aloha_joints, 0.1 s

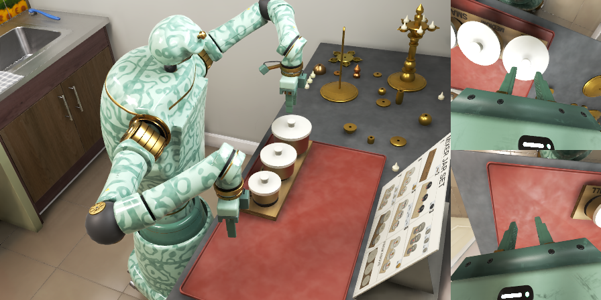R joints 148 83 -118 124 149 -126 78, 383 -385 176, -1 0 -100, -13 99 0, 37. L joints 132 33 -102 109 148 -104 101, 454 116 207, 0 -1 -100, 9 100 -1, 37. Torso joints 231. Base. Camera 638 -1120 1061, -25 73 -63, 96 25 -9
[2.305, 0.568, -1.775, 1.903, 2.578, -1.823, 1.757, 0.34, 2.581, 1.451, -2.061, 2.171, 2.593, -2.208, 1.368, 0.34, 0.231, 0.000, 0.000, 0.000]

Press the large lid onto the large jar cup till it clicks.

done
